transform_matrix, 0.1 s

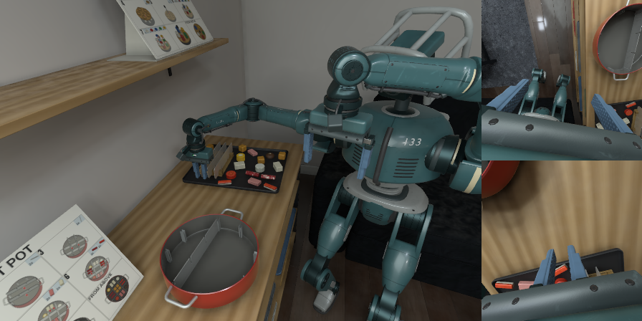R 348 -589 130, -1 0 -100, 33 -94 0, 22. L 413 -52 402, 0 0 -100, 0 -100 0, 110. Base. Camera 919 112 725, -65 -56 -52, -62 78 -6
right matrix: 0.945 0.327 -0.006 0.348 0.327 -0.945 0.003 -0.589 -0.004 -0.004 -1.000 0.130; gripper: 0.022
left matrix: 1.000 0.000 0.000 0.413 0.000 -1.000 0.000 -0.052 0.000 0.000 -1.000 0.402; gripper: 0.110
base: 0.000 0.000 0.000

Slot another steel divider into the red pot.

right matrix: 0.942 0.336 -0.005 0.308 0.336 -0.942 0.002 -0.625 -0.004 -0.004 -1.000 0.132
